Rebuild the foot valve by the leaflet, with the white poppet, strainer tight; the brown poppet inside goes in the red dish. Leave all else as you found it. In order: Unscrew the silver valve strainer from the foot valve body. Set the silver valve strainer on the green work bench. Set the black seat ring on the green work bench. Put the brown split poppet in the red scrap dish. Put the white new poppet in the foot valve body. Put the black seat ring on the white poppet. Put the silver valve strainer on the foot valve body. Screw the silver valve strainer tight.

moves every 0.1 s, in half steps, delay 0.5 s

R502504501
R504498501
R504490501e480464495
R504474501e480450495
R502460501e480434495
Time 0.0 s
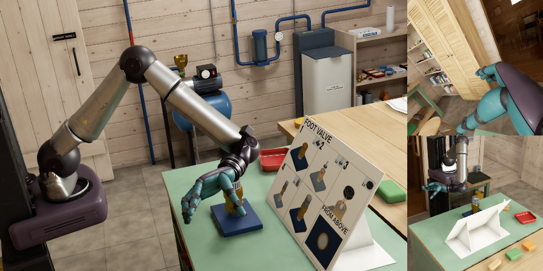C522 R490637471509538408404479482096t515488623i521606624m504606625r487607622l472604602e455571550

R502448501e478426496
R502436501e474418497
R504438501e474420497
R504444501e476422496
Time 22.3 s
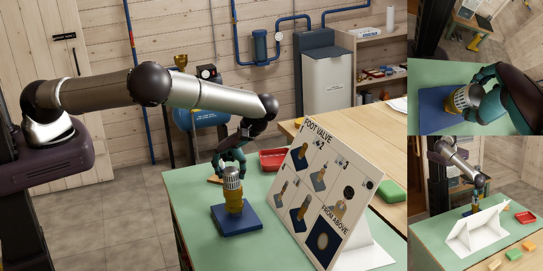C522 R502659556500600500409500542046t515515625i524576626m506576626r490540566l478539559e466573509

R505502503498366501500t503539486r500500497l501501498
R505504503498364501500i497479494r500500497l500501498
R505504503498362501500
R504504501498362501500r500501498l500500498
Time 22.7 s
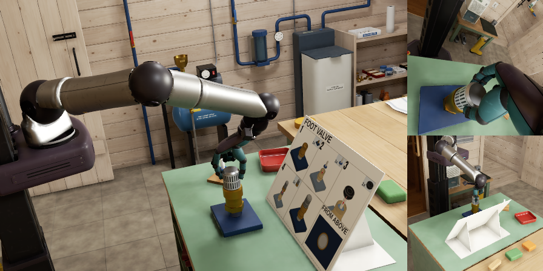C522 R502659556501600501404500529042t516518624i524575625m505575625r490540562l479539556e467573510

R505502503500362500500e479430491
R505502503500362500500r500501498l500501498
R505502503500362500500
R505502503500362500500e459424457
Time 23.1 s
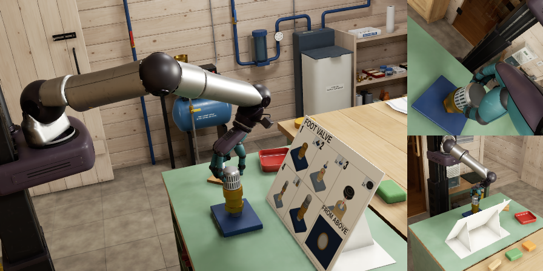C522 R502659556500600501411501454041t516518624i524574626m505575625r490540559l479540553e471571522

R505502503500364500500r499502499
R505504503500364500500
R505504503499364498500e435424428
R502502501499362498500
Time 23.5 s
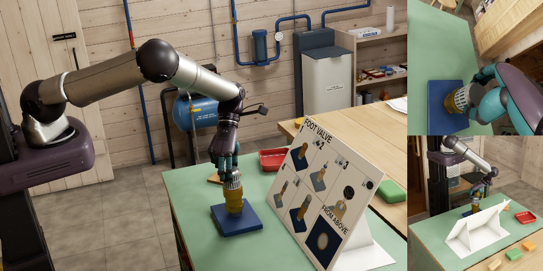C522 R502659556500600501472501404041t516518624i524574625m505575625r490541557l479541551e470564525

R502502501500364500500e418436410
R502504501500364500500
R502504501500364500500e410450412
R502502501502362499500
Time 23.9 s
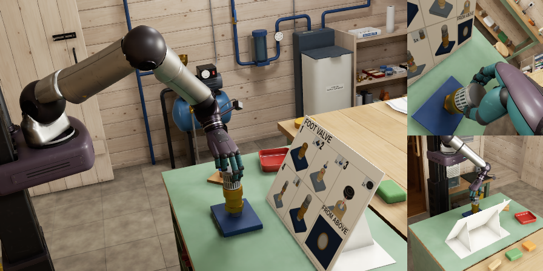C522 R502659556500600501551501414042t515517624i523574625m505574625r490542556l478542551e465554520

R504502501502362499500
R504504501502364499500
R504504501502364499500
R504504501502364499500
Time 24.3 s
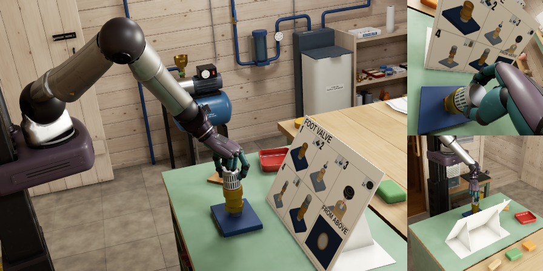C522 R502659556499600500597501477042t515517624i523573625m505574625r490543556l478542551e456546508

R504504501502364499500e503512489
R506504500502364499500
R506504500501364502500
R506504500501364502500
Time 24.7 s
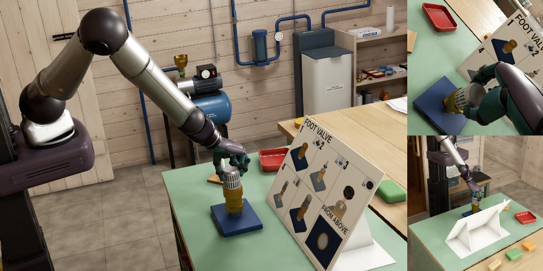C522 R502659556500600500583500555042t515517624i523574625m505574625r490543556l478542551e448539504

R506504500501364502500
R506504500501364502500
R507504502501364502500
R507504502500364500500
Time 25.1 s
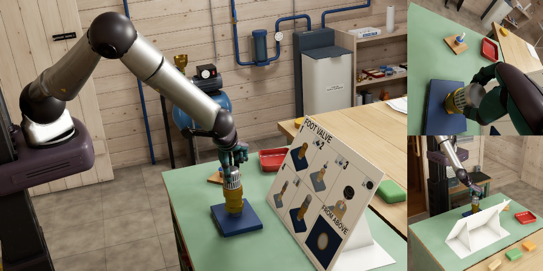C522 R502659556501600500517500599042t515517624i524574625m505574625r490543556l478542551e452542506

R509504502500370500500
R509504504501408502500
R509504504499452502500
hold
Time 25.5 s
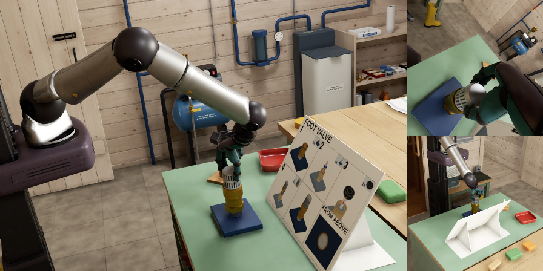C522 R502659556500600500440500580041t515517624i523574625m505574625r490543556l478542551e461553512

R507504502
R507504502500500500500
hold
R507504502500502500500t501521495i499490498m501490497
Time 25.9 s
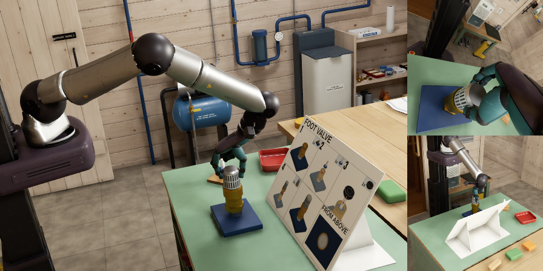C522 R502659556500600501403500525041t515517624i524574625m505574625r490543556l478542551e469560524

R507504502500504500500t499500500i500499500m500499500
R507504502500510500500t500498500i500502500m500502500
R507504502500516500500t500496500i500504500m499504500
R507504502500540500500t501492500i500508500m500508500r500499502l500499501
R504504501500576500500t500494500i499508500m500508500r501497503l501497503
R504502501500608500500t500498500i500504500m501503500r500498506l501498505
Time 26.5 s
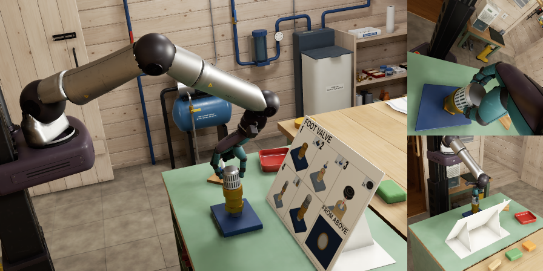C522 R502659556500600500403500523042t515517624i524574625m506575625r490543556l478542551e469560526

R504502499500624500500i500499500m501499500r500499504
R504502501502630501500t500502500i500498500r500500503l500500502
R504502501502632501500r500500502l500501503
R505502503502634499500r500500502
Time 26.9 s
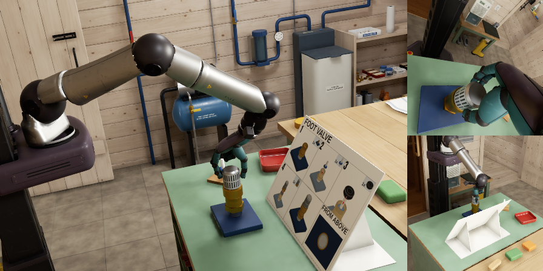C522 R502659556500600500407500537055t515511624i524581625m505581625r490542557l478541551e469560524

R502502501500634500500r500500502l500500503
R502502501500634500500r500500502
R502502499500634500500r500500502
R502502499500634500500r500500502
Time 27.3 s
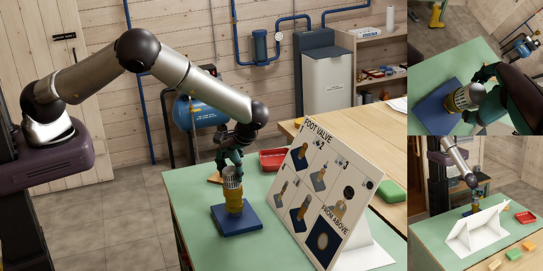C522 R502659556500600500454500589056t515511624i524582625m506582625r490540562l479539556e462554513

R500502500500634500500
R500504500498634501500e459494455
R500504500498632501500
R499504498498632501500
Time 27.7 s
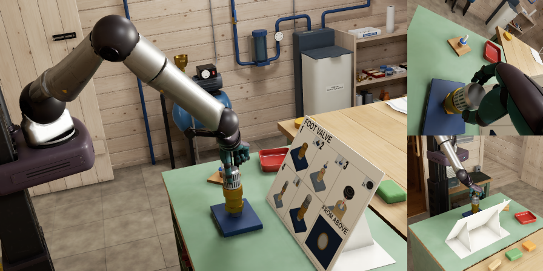C522 R502659557500600500530500595056t515511624i524582625m506582625r490540565l478539559e453544506

R500502500498632501500
R502502501498634501500e536520534
R501502502498632501500
R501502502496632501500e546524554
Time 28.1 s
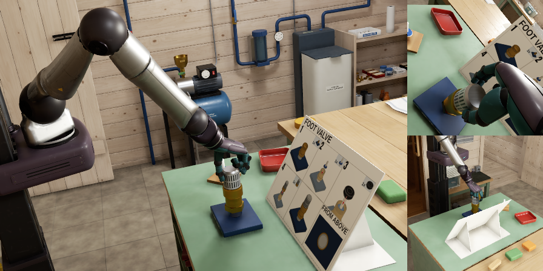C522 R503659557500600501589500546056t515511624i524582625m506582625r490540566l478539559e448539503

R501502502496632501500
R501504504497634503500
R502504506499634502500e532532543
R502502506499632502500
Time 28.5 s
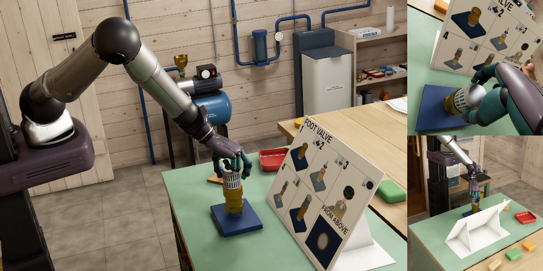C522 R502659556500600502595501470056t515511624i524582625m506582625r490540566l478539559e454545506

R503502505499632502500
R503502505499632502500e514534505
R503504505499632502500
R503504505499632502500
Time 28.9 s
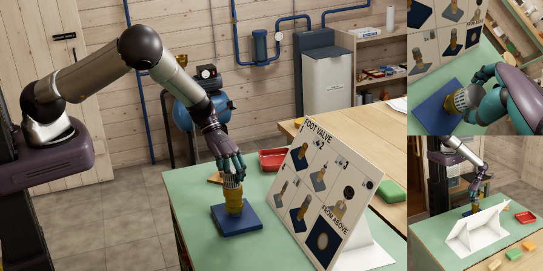C522 R502659556500600501546501411056t515511624i524582625m506582625r490540566l478539559e463553517

R505504505499632502500
R505504503501632502500
R507504502500632500500
R506502500500632500500
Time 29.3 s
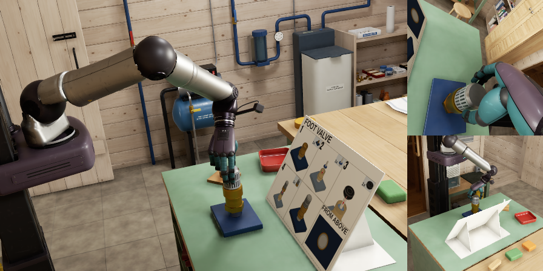C522 R502659556500600501470501405056t515511624i524582625m506582625r490540566l478539559e469562524

R506502500500632500500e459496401
R506502500501616502500
R506502500502588501500
R507504502502556499500
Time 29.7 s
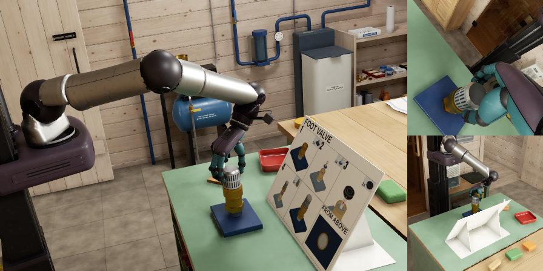C522 R502659556500600500411500454056t515511624i524582625m506582625r490540566l478539559e471570523

R505504503502528499500
hold
hold
R505504503500500500500
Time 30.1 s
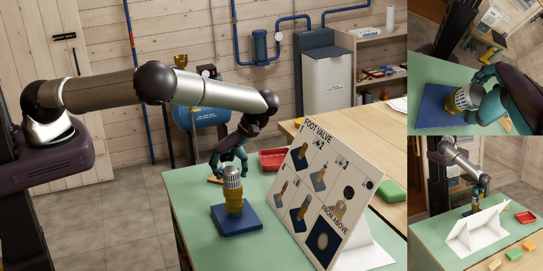C522 R502659556500600499403500525056t515511624i524582625m506582625r490540566l478539559e468574513

hold
Rt500505500i500495500m500495500
hold
R506502500t500505500i500495500m500495500
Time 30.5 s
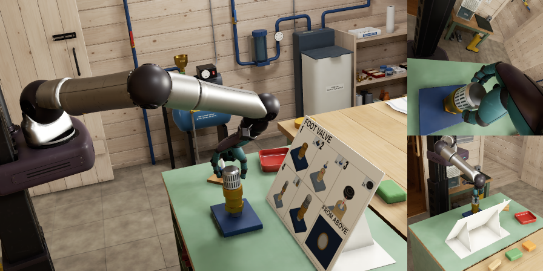C522 R502659556500600500409500542056t515511624i524582625m506582625r490540566l478539559e466574508

Rt500504500i500495500m500495500
Rt500499500i500498500m500495500
Rt500506499i500497499m500496499
Rt502522496i499489498m500490497r500500498l501500498
Rt503536490i498482496m499484494r500500497
R504504501500492500500t504538488i498480496m499481493l501500497
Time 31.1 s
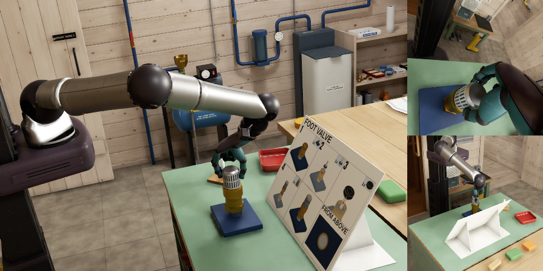C522 R502659556500600500409500542047t515515624i524577625m506577626r490540566l478539559e466574508

R504504501500454500500t504539487i498478495m499479493r500500497
R505502503500412500500m500479493r500500497l501500498
R505504503500380500500r500500497l500500498
R505502503500368500500t504539486m501480493r500500497l500500498
R506502500500364500500
R506502500498362501500r500501497l500501498
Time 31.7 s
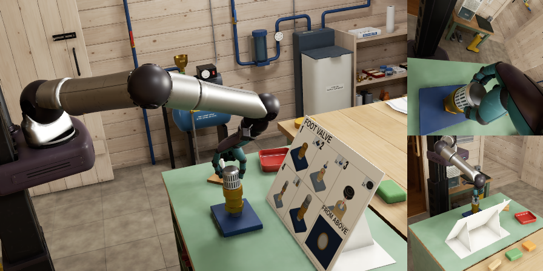C522 R502659556500600500408500539041t515519624i524575625m505575625r490540563l479539557e466574508

R506504500498362501500
R506504500498364501500
R506504500500364500500r499501499l500501499e473428478
R506502500500364500500
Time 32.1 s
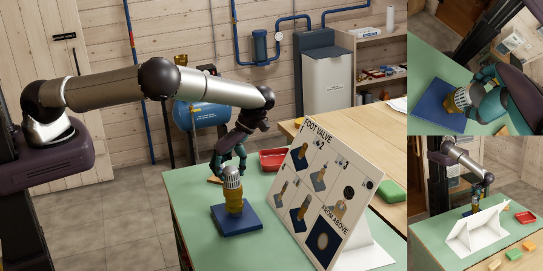C522 R502659556500600501404500473041t515518624i524575625m506574625r490540560l479539554e470573518

R506502500500362500500
R507504502500362500500i497480495r500501499l500501499e452424445
R505504503500364500500
R505504503500364500500
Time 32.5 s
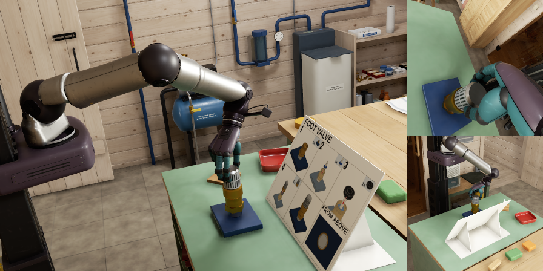C522 R502659556500600500454500411041t515518624i525575625m506574625r490541558l479540552e471566525

R505504503502364499500e424430417
R504504501502364499500
R504502501502364499500e409444406
R505502503502362499500
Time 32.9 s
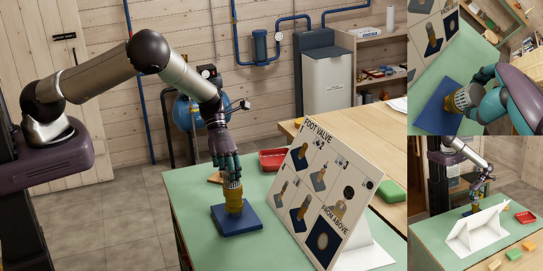C522 R502659556499600500533500405041t514518624i524574625m506574625r490542557l478542551e467557521

R505504503502362499500
R505504503502362499500
R504504501502364499500
R504504501502364499500
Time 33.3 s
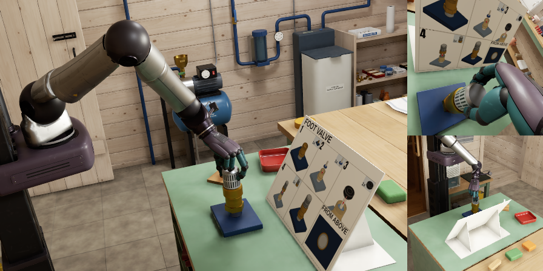C522 R502659556499600500591501458041t515517624i524574625m506574625r490542556l478542551e458548511

R504504501502364499500
R504504501502364499500e505510495
R504504501502364501500
R504504501502364501500
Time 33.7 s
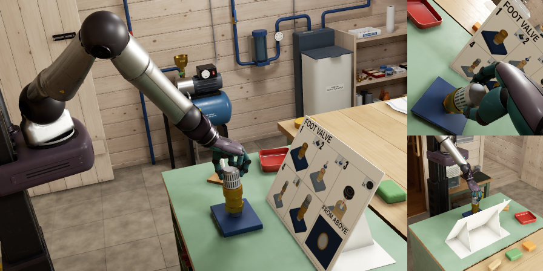C522 R502659556500600500593500537041t515517624i524574625m506573625r490542556l478542551e449541503

R504504501501364502500
R504504501501364502500
R506504500501362502500
R506504500501364502500
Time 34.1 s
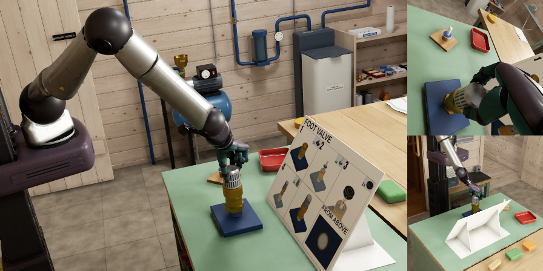C522 R502659556501600499537500593041t515518624i524574625m506574625r490542556l478542551e450540506

R506504500501364502500
R507504502499372502500
R509500504499408502500
R510498506
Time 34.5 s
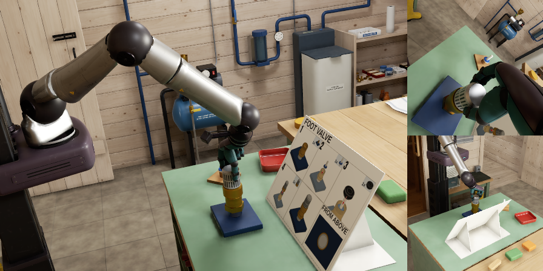C522 R502659556501600500458500591041t515518624i524574625m506574625r490542556l478542551e459549511

R509496504500484500500
hold
hold
hold
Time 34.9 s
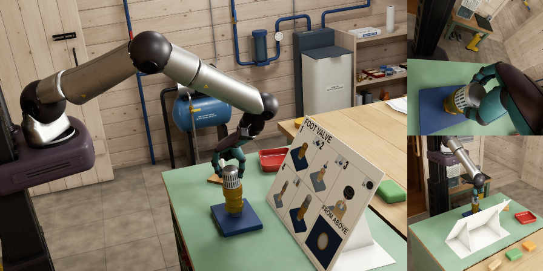C522 R501658556500600501406500535041t515517624i524574625m506574625r490542556l478542551e467558522

R505484505
R505466503
R505446503
R504436499500504500500
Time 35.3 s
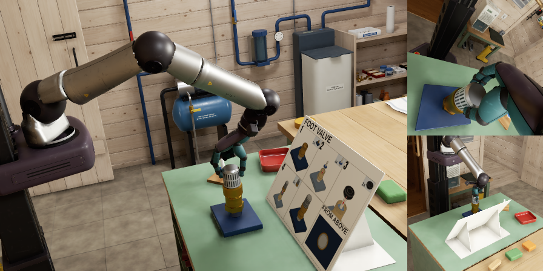C522 R502658556500600500402500522041t515518624i524574625m506574625r490542556l478542551e469559526

R501440487498526501500
R497454472498554501500
R488476454501588502500
R483492438500612500500t505540486m500482494r500501499
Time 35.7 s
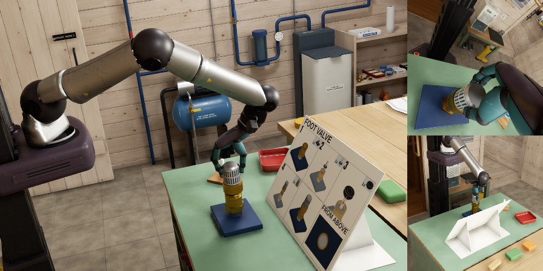C522 R502654556500600500402500522041t515518624i524574625m506574625r490542556l478542551e468557526

R480506433500628500500
R480514433500634500500
R481524439502636499500
R484530442502636499500
